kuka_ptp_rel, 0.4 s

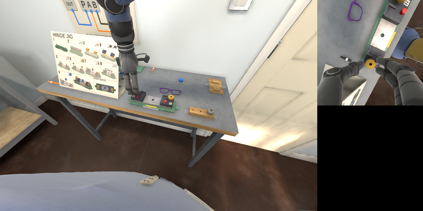R joints 140 -10 -108 108 -47 38 9, 476 301 85, 0 -1 -100, -90 -44 0, 32, tips 0 -28 177, 15 26 179, -15 27 179. Torso joints 462. Base. Camera 128 29 426, 61 25 -75, 38 -93 0

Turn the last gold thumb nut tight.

PTP_REL {A1 4.85, A2 -1.90, A3 -4.54, A4 0.22, A5 8.59, A6 2.26, A7 -41.27}
GRIP(31.5)
